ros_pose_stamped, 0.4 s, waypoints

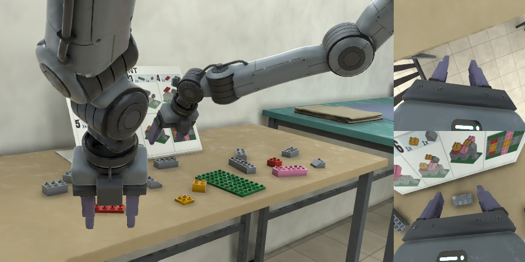R 667 -18 87, 62 -8 -78, -13 -99 0, 80. L 271 372 100, 39 -23 -89, -50 -87 1, 48. Base. Camera -228 649 367, 73 -64 -23, -65 -76 6
right_pose: {position: {x: 0.6665, y: -0.0179, z: 0.0871}, orientation: {x: 0.941, y: -0.061, z: 0.331, w: 0.023}}
right_gripper: {position: 0.0800}
left_pose: {position: {x: 0.2711, y: 0.3720, z: 0.1004}, orientation: {x: 0.940, y: -0.250, z: 0.225, w: 0.063}}
left_gripper: {position: 0.0481}
base: {forward: 0.0000, left: 0.0000, turn_left: 0.000}

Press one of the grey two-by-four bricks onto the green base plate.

right_pose: {position: {x: 0.6665, y: -0.0175, z: 0.0639}, orientation: {x: 0.941, y: -0.061, z: 0.331, w: 0.022}}
left_pose: {position: {x: 0.2715, y: 0.3718, z: 0.0766}, orientation: {x: 0.940, y: -0.250, z: 0.225, w: 0.062}}
